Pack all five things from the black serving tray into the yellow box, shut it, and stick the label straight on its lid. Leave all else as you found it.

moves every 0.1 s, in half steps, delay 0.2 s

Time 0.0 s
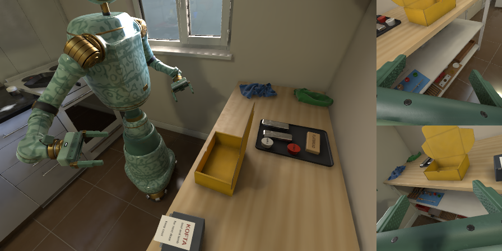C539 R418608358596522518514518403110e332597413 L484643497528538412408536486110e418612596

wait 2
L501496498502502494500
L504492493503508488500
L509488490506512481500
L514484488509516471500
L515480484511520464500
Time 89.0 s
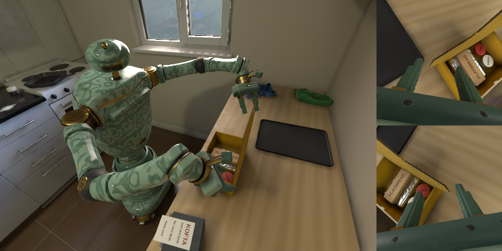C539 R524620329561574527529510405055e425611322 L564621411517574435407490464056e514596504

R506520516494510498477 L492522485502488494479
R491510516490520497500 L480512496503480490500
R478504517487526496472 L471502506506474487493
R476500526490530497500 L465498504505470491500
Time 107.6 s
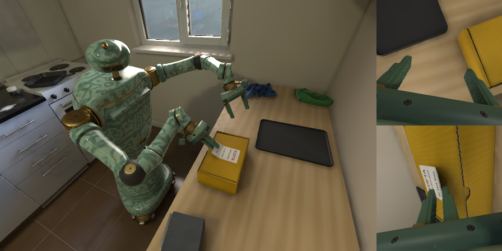C539 R522642383575557466448582524014e443625342 L557632429535587464417511445092e511593515

R498496501
R483496508
R471492514
R471482514
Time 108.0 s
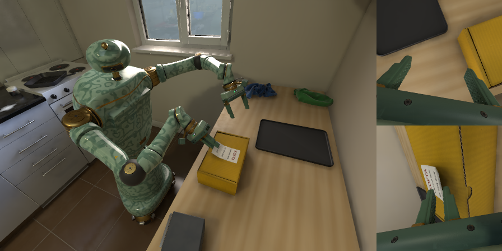C539 R522641383575557466449582524014e443625342 L557632429535587464417511445092e511593515

R485474508e504484499
R517476492
R548482479
R565496469
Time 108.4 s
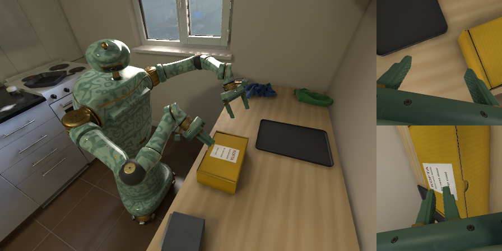C539 R518637385575557466449582524014e443624342 L557632429535587464417511445092e511593515

R571506465
R571510465
R568512468
R553516476
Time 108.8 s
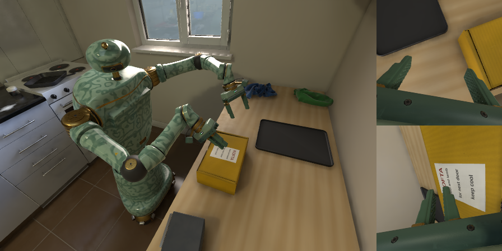C539 R532637378574557465448582524014e445621343 L557632429535587464417511445092e511593515

R532520484
R514522494
R502522499
R498514499
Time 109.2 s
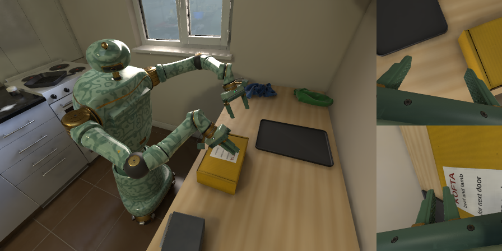C539 R542641373574557465448582524014e447620346 L557632429535587464417511445092e511593515

hold
hold
R500490500
R496478501
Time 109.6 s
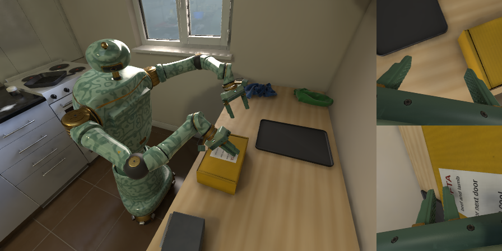C539 R542643374575556465449583524013e446622346 L557632429535587464417511445092e511593515

R474478511
R454492520e490502485
R459506519
R474514511
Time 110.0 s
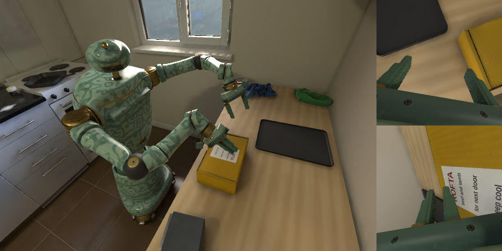C539 R539640375575557466449582524014e446621345 L557632429535587464417511445092e511593515

R486516506
R495512503
hold
hold
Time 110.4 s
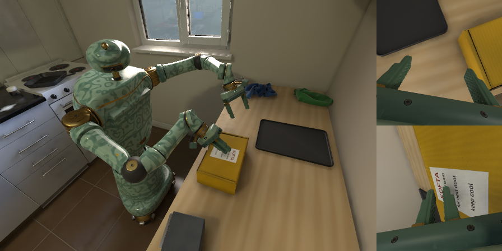C539 R534643377575557466449582524014e444623344 L557632429535587464417511445092e511593515

R498488499
R495478503
R473480513
R452490521
